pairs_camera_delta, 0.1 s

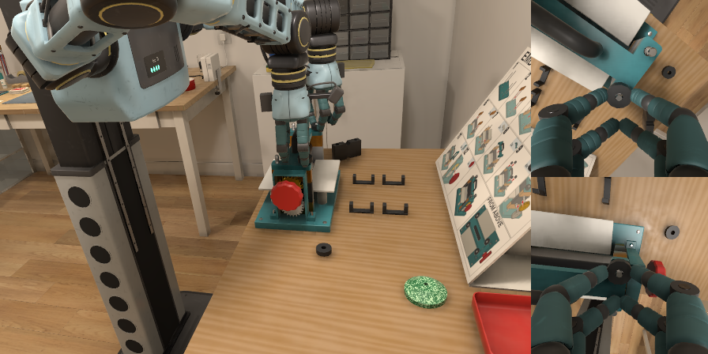R 56 -40 747, 11 88 46, -12 47 -88, 20, tips 19 -18 130, 19 18 130, -19 6 126, -19 -5 126. L 131 -125 893, 10 88 46, -32 -41 86, 21, tips 18 18 130, 19 -19 131, -19 -7 127, -19 7 127. Base. Camera 1257, -10 -88 -46

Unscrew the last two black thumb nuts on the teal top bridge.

R: position x=+1 y=+2 z=-6 rotation rx=-2.0 ry=-17.5 rz=-9.1 grip=-14 thumb thumb_x=+0 thumb_y=+6 thumb_z=-1 index index_x=+0 index_y=-9 index_z=-2 middle middle_x=+0 middle_y=+4 middle_z=+2 ring ring_x=+0 ring_y=-4 ring_z=+2 | L: position x=-3 y=-3 z=+5 rotation rx=-2.1 ry=-17.5 rz=-9.1 grip=-14 thumb thumb_x=+0 thumb_y=-3 thumb_z=+0 index index_x=+0 index_y=+5 index_z=-1 middle middle_x=+0 middle_y=-8 middle_z=+3 ring ring_x=+0 ring_y=+8 ring_z=+3 | base forward=+0 left=+0 turn_left=+0.0
